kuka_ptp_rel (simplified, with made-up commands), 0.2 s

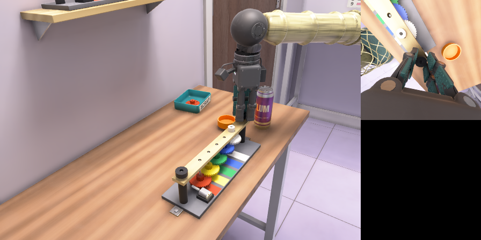R joints 109 42 89 107 -72 -97 -163, 681 -125 110, 0 0 -100, 75 -66 0, 24. Torso joints 399. Camera 294 456 488, 65 -57 -50, -69 -72 -6

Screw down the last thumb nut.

PTP_REL {A1 -0.01, A2 -0.07, A3 0.00, A4 0.01, A5 0.01, A6 0.03, A7 -0.14}
GRIP(0.0)
